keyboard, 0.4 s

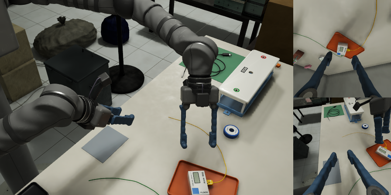R -66 614 589, 51 68 53, 76 -7 -65, 35. L 154 657 530, 2 86 -50, 100 0 5, 67. Camera 784, 1 67 74, 100 -1 0

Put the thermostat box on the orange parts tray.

esc
